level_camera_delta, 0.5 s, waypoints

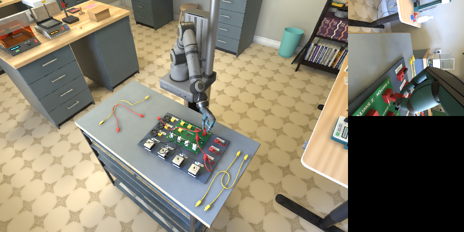R 120 844 684, -31 83 -46, 84 1 -54, 2, tips 13 29 105, 13 50 106, 6 38 53. Base. Camera 1758, -4 73 68, 100 5 0

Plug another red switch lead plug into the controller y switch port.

R501501499500500500498t501509497i501491497m500500501 B500500500
